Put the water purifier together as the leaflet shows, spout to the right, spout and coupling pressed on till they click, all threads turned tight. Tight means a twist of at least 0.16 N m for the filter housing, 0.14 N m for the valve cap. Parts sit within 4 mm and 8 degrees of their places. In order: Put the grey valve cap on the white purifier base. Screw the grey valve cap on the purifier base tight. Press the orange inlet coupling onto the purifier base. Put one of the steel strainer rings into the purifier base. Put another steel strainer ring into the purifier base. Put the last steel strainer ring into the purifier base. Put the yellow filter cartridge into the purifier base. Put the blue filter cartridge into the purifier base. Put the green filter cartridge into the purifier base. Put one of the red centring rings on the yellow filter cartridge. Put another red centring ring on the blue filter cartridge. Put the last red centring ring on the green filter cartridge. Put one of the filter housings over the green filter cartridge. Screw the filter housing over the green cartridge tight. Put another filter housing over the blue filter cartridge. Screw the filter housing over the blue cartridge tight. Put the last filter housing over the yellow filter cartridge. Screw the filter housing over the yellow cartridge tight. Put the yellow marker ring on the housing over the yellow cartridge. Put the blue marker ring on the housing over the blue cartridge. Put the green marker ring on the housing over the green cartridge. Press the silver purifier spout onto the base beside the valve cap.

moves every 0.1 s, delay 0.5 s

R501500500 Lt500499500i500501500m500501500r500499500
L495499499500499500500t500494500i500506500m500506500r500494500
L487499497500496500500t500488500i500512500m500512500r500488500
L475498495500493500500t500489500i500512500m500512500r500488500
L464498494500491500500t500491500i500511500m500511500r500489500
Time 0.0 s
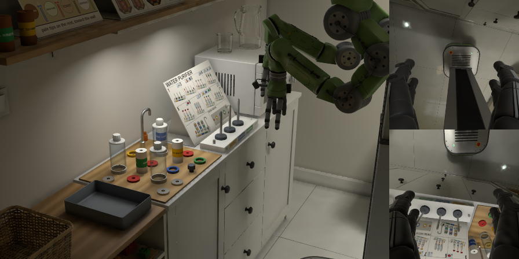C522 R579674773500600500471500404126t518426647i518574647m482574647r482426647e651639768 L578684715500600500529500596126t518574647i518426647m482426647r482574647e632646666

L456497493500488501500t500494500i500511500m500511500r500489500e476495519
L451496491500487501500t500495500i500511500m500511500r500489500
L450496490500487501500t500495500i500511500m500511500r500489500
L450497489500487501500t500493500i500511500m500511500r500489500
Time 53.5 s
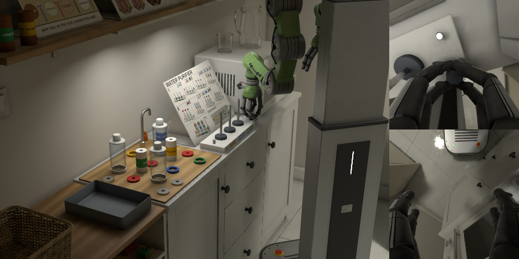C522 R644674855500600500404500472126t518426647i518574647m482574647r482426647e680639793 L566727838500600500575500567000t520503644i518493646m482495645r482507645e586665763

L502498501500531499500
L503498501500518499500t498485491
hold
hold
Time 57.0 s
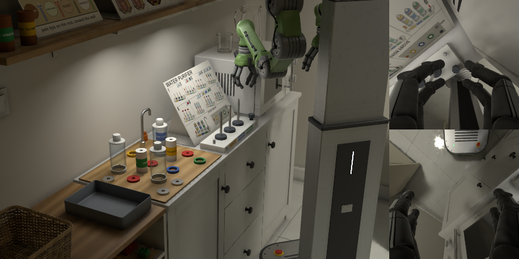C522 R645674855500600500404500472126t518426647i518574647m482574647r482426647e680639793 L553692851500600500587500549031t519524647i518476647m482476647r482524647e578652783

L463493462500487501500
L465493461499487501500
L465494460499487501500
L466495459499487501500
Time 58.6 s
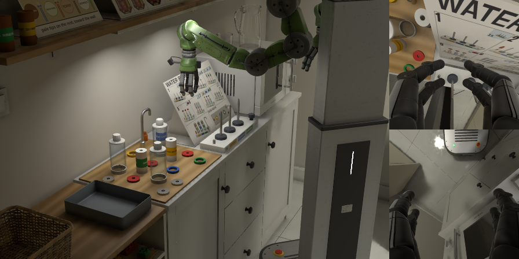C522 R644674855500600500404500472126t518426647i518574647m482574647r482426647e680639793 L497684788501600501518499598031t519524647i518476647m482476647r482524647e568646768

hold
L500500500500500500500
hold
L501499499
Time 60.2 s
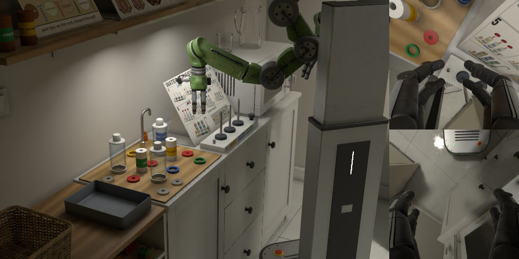C522 R644688855500600500404500472126t518426647i518574647m482574647r482426647e680652793 L506701774500600500496500600031t519524647i518476647m482476647r482524647e579662764

R501504500e500504500
Re500500500 Le499501501
hold
hold
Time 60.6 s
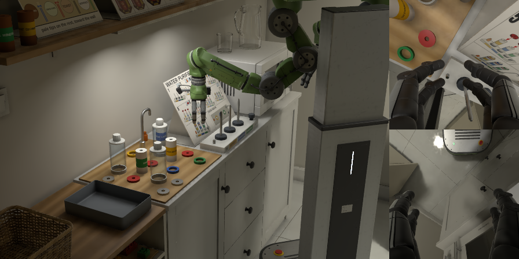C522 R644697855500600500404500472126t518426647i518574647m482574647r482426647e680662793 L507710774500600500496500600031t519524647i518476647m482476647r482524647e579671764

hold
L494495496500496500500
L486488492500490500500
L475481490500484500500
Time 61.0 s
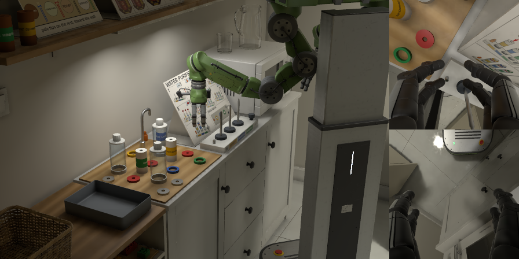C522 R645698855500600500404500472126t518426647i518574647m482574647r482426647e680663793 L507711774500600500496500600031t519524647i518476647m482476647r482524647e579673764

L466478489500480500500
L458476491500478501500
L454476494500476501500
L453477498500475501500
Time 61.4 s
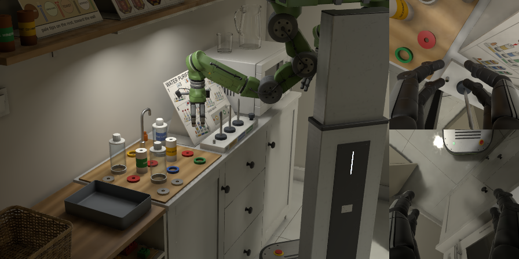C522 R645698855500600500404500472126t518426647i518574647m482574647r482426647e680663793 L504708772500600500489500599031t519524647i518476647m482476647r482524647e576671764

L453478501500475501500
L453480504500474501500
L453482506500474501500
L454487507500475501500
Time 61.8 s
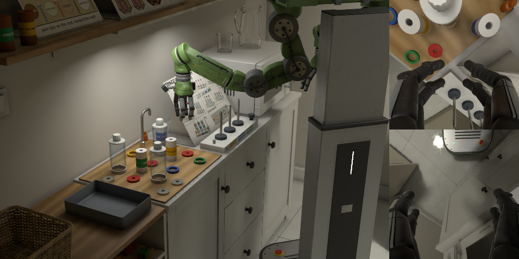C522 R645698855500600500404500472126t518426647i518574647m482574647r482426647e680663793 L486699769500600500458500591031t519524647i518476647m482476647r482524647e558664765

L458491506500477502500
L468495505500483502500
L479497504500489502500
L491498502500494502500
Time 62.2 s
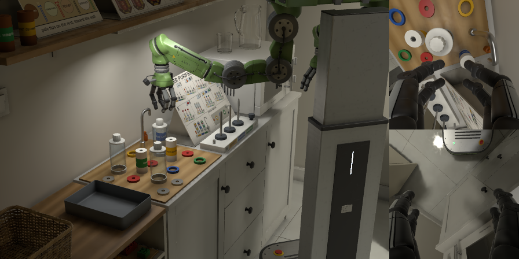C522 R644698855500600500404500472126t518426647i518574647m482574647r482426647e680663793 L463690770501600500424501565031t519524647i518476647m482476647r482524647e537655766

hold
hold
hold
hold
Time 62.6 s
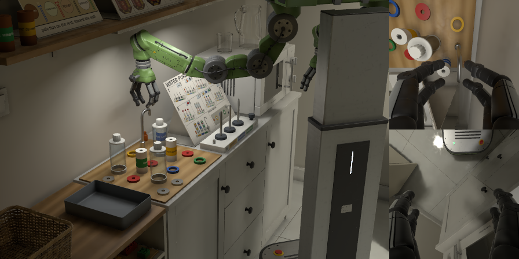C522 R644698855500600500404500472126t518426647i518574647m482574647r482426647e680663793 L450689772501600500411501546031t519524647i518476647m482476647r482524647e522652767

hold
hold
hold
L502499500
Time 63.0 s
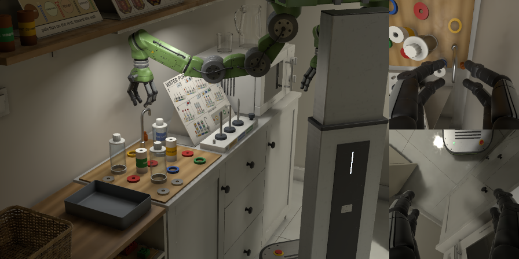C522 R645698855500600500404500472126t518426647i518574647m482574647r482426647e680663793 L450688772500600500411500545031t519524647i518476647m482476647r482524647e522652767

hold
hold
L501499499
L501500499501500499500
L501502499504501498500
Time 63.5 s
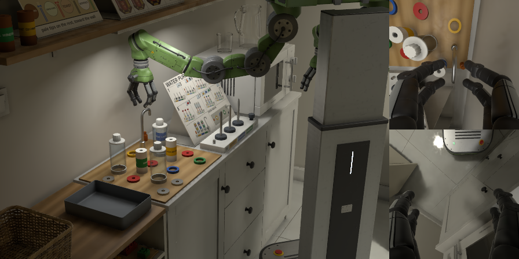C522 R644698855500600500404500472126t518426647i518574647m482574647r482426647e680663793 L450689772500600500411500545031t519524647i518476647m482476647r482524647e522653767

L502506500507501497500
L502509501509501495500e495497492
L501511502510501495500e494495492
L502513502509501496500e495499492
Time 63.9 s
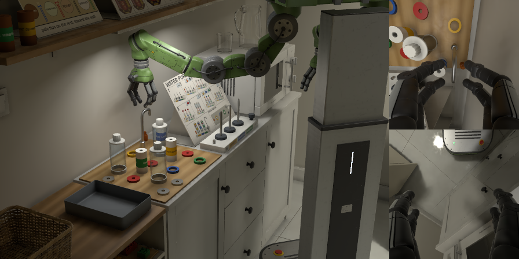C522 R644698855500600500404500472126t518426647i518574647m482574647r482426647e680663793 L450689772500600500411500545031t519524647i518476647m482476647r482524647e522652767

L503515502507500497500e498504495
L503514502
L502510501
L502504501
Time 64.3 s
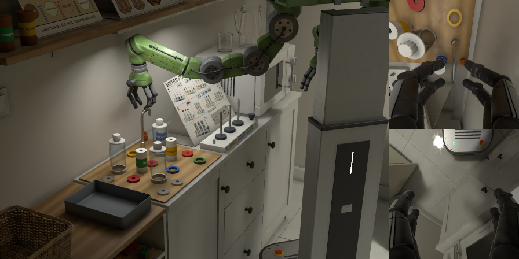C522 R644698855500600500404500472126t518426647i518574647m482574647r482426647e680663793 L450694773508599514412500547031t519524647i518476647m482476647r482524647e520651764

hold
hold
Lt500494500i500505500m500506500r500495500
hold
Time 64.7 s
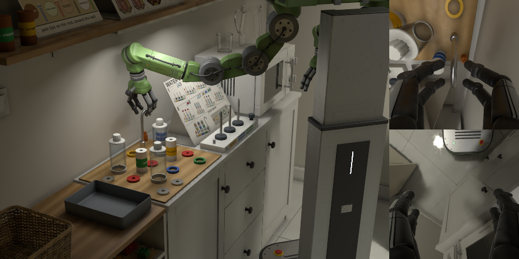C522 R644698855500600500404500472126t518426647i518574647m482574647r482426647e680663793 L450699774510598518411500546031t519524647i518476647m482476647r482524647e520653763

Lt500494500i500505500m500506500r500495500
Lt500494500i500505500m500506500r500495500
Lt500495500i500505500m500506500r500495500
Lt500495500i500505500m500506500r500495500
Lt500495500i500505500m500506500r500495500
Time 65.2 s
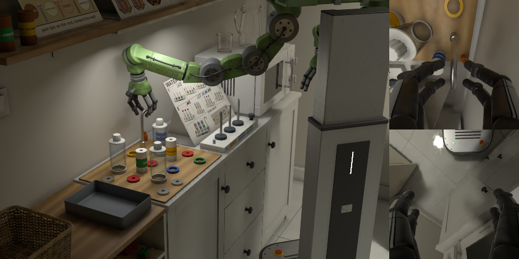C522 R644698855500600500404500472126t518426647i518574647m482574647r482426647e680663793 L450699774509598518411500546026t519521647i518478647m482479647r482522647e520654763

Lt500495500i500505500m500506500r500495500
Lt500499500i500501500m500501500r500494500
Lt500496498i500506498m500506497r500495498
Lt500493496i500511495m500511494r500490495
